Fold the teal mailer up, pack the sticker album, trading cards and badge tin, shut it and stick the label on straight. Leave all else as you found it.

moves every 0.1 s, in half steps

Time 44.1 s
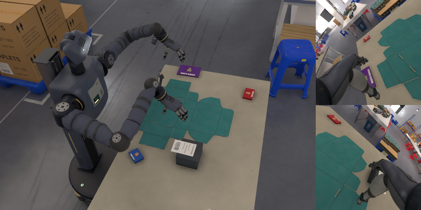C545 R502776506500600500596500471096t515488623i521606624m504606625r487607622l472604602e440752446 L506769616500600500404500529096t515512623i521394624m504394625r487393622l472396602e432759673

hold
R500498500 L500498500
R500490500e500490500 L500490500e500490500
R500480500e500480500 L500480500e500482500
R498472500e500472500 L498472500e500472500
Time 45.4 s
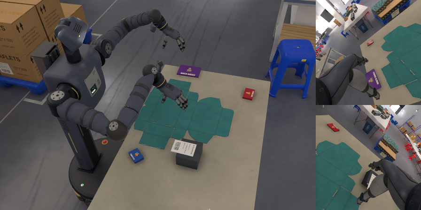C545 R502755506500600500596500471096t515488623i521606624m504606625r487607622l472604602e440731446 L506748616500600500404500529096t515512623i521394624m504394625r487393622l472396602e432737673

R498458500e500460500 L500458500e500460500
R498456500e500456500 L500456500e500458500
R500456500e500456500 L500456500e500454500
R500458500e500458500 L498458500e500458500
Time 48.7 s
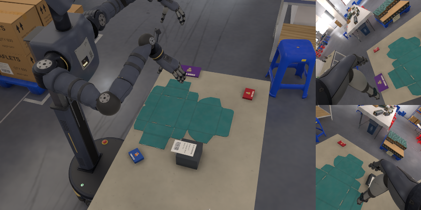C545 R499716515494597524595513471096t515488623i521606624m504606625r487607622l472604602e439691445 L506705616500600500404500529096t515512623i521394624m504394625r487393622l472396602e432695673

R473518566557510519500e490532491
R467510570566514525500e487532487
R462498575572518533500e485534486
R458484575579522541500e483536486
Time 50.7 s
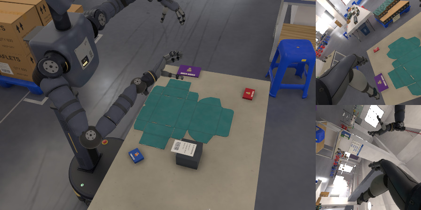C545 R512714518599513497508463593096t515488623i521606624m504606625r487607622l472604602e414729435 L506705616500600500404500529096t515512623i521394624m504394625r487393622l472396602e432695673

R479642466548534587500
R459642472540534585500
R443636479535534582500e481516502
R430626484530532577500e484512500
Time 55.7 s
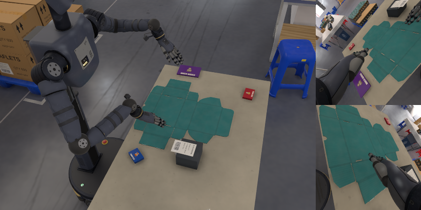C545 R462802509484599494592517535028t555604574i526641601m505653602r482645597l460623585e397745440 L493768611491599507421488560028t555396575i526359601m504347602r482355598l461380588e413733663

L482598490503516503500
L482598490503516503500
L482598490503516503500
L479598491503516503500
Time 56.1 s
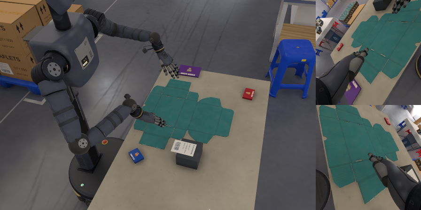C545 R462802509484598494592517535028t556604574i526641601m505653602r482645597l460623585e397745440 L490787609489599511429485568028t555396575i526359601m504347602r482355598l461380588e410737660

L481592492502516502500
L489556493502510502500
L497518497
hold
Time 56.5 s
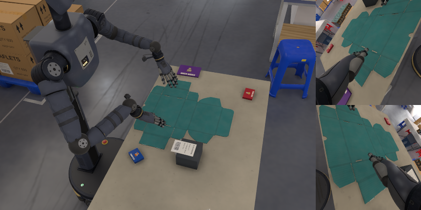C545 R462802509484598494592517535028t556604574i526641601m505653602r482645597l460623585e397745440 L487802608488598513435482574028t555396575i526359601m504347602r482355598l461380588e409740658

hold
hold
hold
R500522500 L500522500
R500542498 L500542500
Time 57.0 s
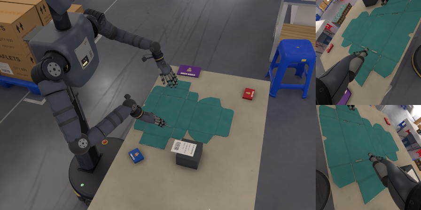C545 R462802509484599494592517535028t556604574i526641601m505653602r482645597l460623585e397746440 L487802608488598513435482574028t555396575i526359601m504347602r482355598l461380588e409741657

R498546500 L500546500
R500538500 L502538500
R500534500 L500532500
R498528500 L500526500
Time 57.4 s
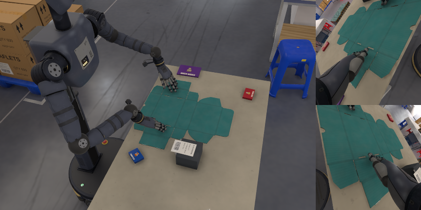C545 R462812509484598494592517535028t556604574i526641601m505653602r482645597l460623585e395748443 L487812608488598513435482574028t555396575i526359601m504347602r482355598l461380588e409744654

R498516500
Ri501503496 L498510500
Li501497496m501502502
Ri501503496m501497504
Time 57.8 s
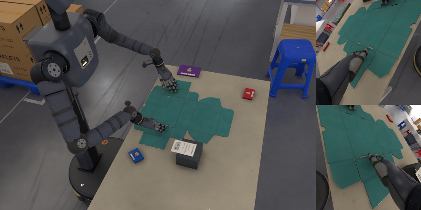C545 R462814509486599494592515535029t556604574i526641600m504655600r482645597l460623585e394749443 L487814608490599512435484574029t555396575i526359600m504345600r482355598l461380588e408744654

Ri501503495 Li501497496
Ri501503495 L500508500i501497495m501502503
R500510498499498506500m501496504e512494501 L496510499i501497495
R498510498499492506500i500502497 L475510502503494503500i500497494m501502504e476504499
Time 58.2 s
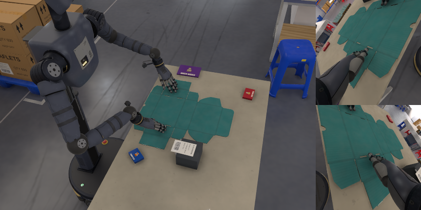C545 R462814509486599495592515536030t556604574i527642599m504655599r482645597l460623585e395748443 L486814608491599512434485574030t555396575i527358599m503344599r482355598l461379588e408744654

R497508495497488505500m501496505 L450508505503488505500i500497494m502504505e450500503
R493508496497484505500i500502498 L435506506503486505500i500497495
R491506496499482506500m502495506 L433506507503486505500i501498495m504507509
R490506498498482508500i500502497m503494507 L433506505503484505500m504508509
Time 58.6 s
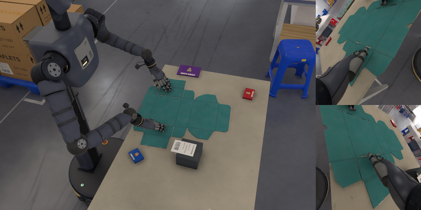C545 R461815508488599493589514544031t556604574i526643598m502656598r482645597l460623585e395746440 L475815609490599510427485567032t555396575i526356597m503342597r482355597l461379588e396743655

R492506498496484507500i501503496m504493508 L437506504503486505500i501499498m504509510
R492506500497484505500m505492509 L442506503503488505500i500501501m503509511l499498497
R492504500499486506500i500502498 L450502505503488505500i500502504m503509510
R494486501i500502498m506491510 L467486503i500502502
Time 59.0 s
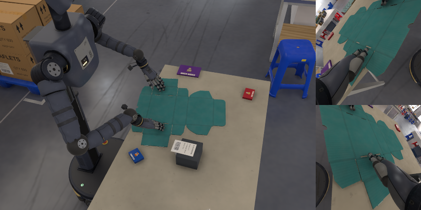C545 R460814508488599491583515554031t556604574i527644596m503655600r482645597l460623585e396744439 L463814609489599509420485558031t555396575i527356596m505345600r482355597l460380588e383741654

R496466501 L485466503m502508509
R500444500 L497446503m501506506
R500434500m499502498 L502436500i500499500m499499498
R498456500m497505495 L500456498i500500501m498496495
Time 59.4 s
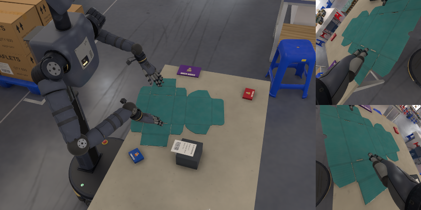C545 R460803508486599491582517554028t556604574i527645596m507649607r482645597l460623585e398741436 L462803610487599510420483558027t555396575i527356596m506352607r482355597l460380588e382738657

R498486500500498502500m497505494 L498484500i500500501m498494494
Rm498503496
hold
hold
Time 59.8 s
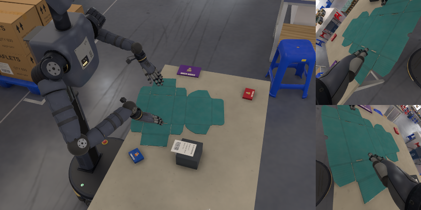C545 R460802508486598490582517555030t556604574i527645596m504653602r482645597l460623585e398741436 L462802610487599510420483558030t555396575i527357597m505346602r482355597l460380588e382737658

hold
B500500498
B500500491
B500500481
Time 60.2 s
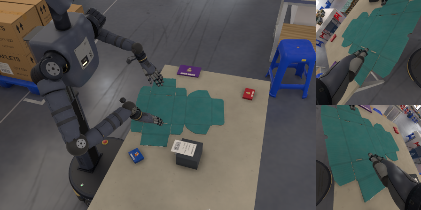C545 R459802506485598490583518553030t556604574i527645596m504653602r482645597l460623585e397741435 L463802608487599511421483560030t555396575i527357597m505346602r482355597l460380588e383737658

L500500498 B500500470
R500500498 B500500460
B500500452
R498500498 L500500498 B500500444
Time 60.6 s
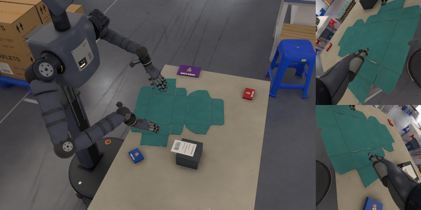C545 R453802495484598492589518543030t556604574i527645596m504653602r482645597l460623585e385741433 L470802596488599512430483569030t555396575i527357597m505346602r482355597l460380588e395737655

B500500438
R498500500500502500500 B500500431
B500500427
B500500423
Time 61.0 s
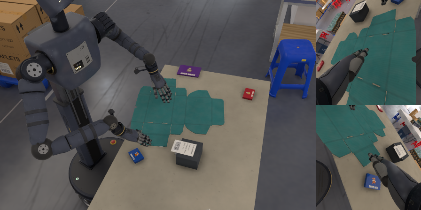C545 R440802479483598496596518522030t556604574i527645596m504653602r482645597l460623585e361741432 L478802573491599514446483582030t555396575i527357597m505346602r482355597l460380588e416737648

B500500421
B500500419
B500500419
B500500420
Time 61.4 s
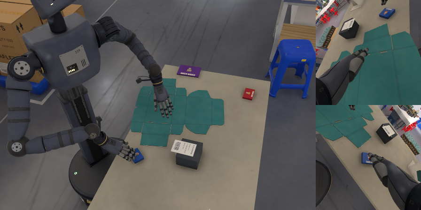C545 R423802465482598500598518501030t556604574i527645596m504653602r482645597l460623585e333741437 L481802550494599516464483592030t555396575i527357597m505346602r482355597l460380588e439737633

B500500423
B500500427
B500500433
B500500439
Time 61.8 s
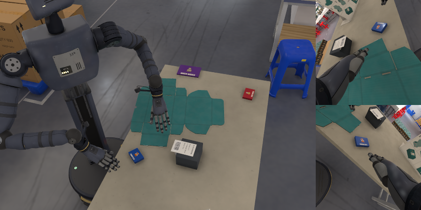C545 R404802455483598504596517480030t556604574i527645596m504653602r482645597l460623585e309741448 L478802525498599517485483597030t555396575i527357597m505346602r482355597l460380588e456737616

B500500446
B500500454
B500500464
R502500500 B500500473
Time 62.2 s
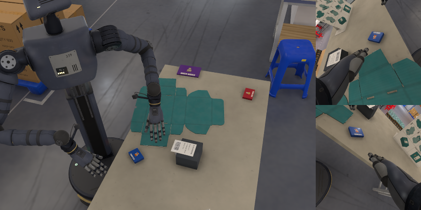C545 R389802451484598506592517465030t556604574i527645596m504653602r482645597l460623585e296741458 L473802509501599517500483599030t555396575i527357597m505346602r482355597l460380588e465737603

B500500483
R502500500500498500500 L502500502 B499500492
B492500499
B477500501
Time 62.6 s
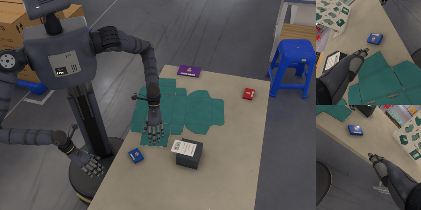C545 R387803452484598507592518464030t556604574i527645596m504653602r482645597l460623585e293741461 L472803508501598518503482598030t555396575i527357597m505346602r482355597l460380588e466737601

B462500501
B452500500
B451500500
R500498502 B458500500
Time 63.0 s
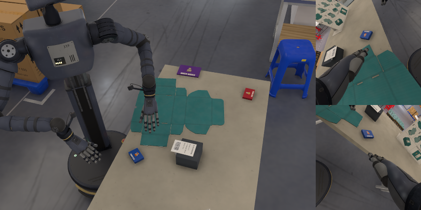C545 R381802470484598506592517464030t556604574i527645596m504653602r482645597l460623585e287741479 L466802526501599517503483599030t555396575i527357597m505346602r482355597l460380588e461737619

B472500500
B489500501
B499500505
B502500514
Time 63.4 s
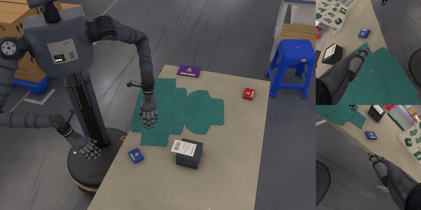C545 R380802476484598506592517464030t556604574i527645596m504653602r482645597l460623585e285741485 L464802533501599517502483599030t555396575i527357597m505346602r482355597l460380588e458737626

L500500500 B501500523
B500500532
B499500541
R502500502 B500500549
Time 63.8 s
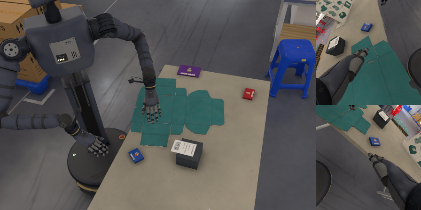C545 R390802479483598504595517475030t556604574i527645596m504653602r482645597l460623585e294741479 L468802545499599517491483598030t555396575i527357597m505346602r482355597l460380588e453737635

L502500500 B500500555
R502500498 B500500561
B500500567
B500500572
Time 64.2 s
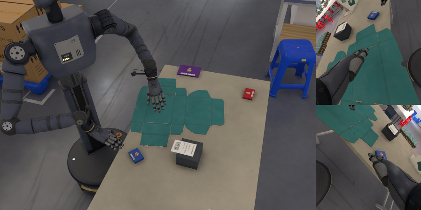C545 R408802486483598501598517493030t556604574i527645596m504653602r482645597l460623585e312741468 L472802566496599517473483595030t555396575i527357597m505346602r482355597l460380588e440737651

B500500576
B500500580
B500500582
B500500582
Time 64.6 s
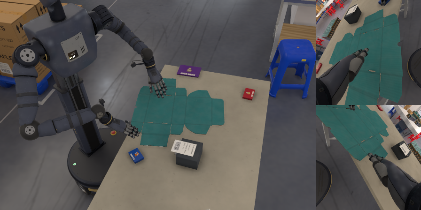C545 R428802500483598497597518517030t556604574i527645596m504653602r482645597l460623585e339741460 L471802593492599515451483585030t555396575i527357597m505346602r482355597l460380588e420737667

R500500502 B500500582
B500500581
B500500579
B500500576
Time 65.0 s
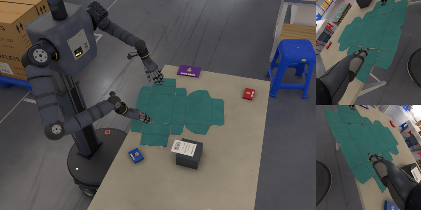C545 R442802516484598493591518537030t556604574i527645596m504653602r482645597l460623585e367741458 L464802616489599513434483573030t555396575i527357597m505346602r482355597l460380588e395737679

B500500572
B500500567
B500500561
B500500554
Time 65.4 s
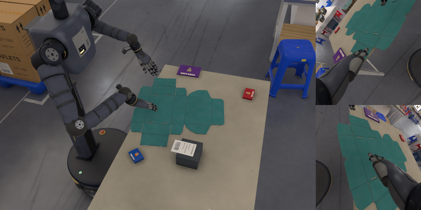C545 R453802536486598490581518557030t556604574i527645596m504653602r482645597l460623585e391741462 L452802638486599510419483556030t555396575i527357597m505346602r482355597l460380588e373737684

B500500547
R500500498 L500500498 B500500539
B500500531
R498500498 B500500522
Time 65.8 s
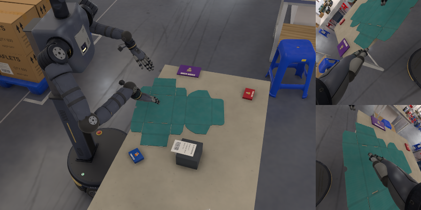C545 R456802546487598488574518565030t556604574i527645596m504653602r482645597l460623585e404741466 L445802647485599508413483547030t555396575i527357597m505346602r482355597l460380588e360737684

R498500498 B500500513
L500500498
R500500498
hold
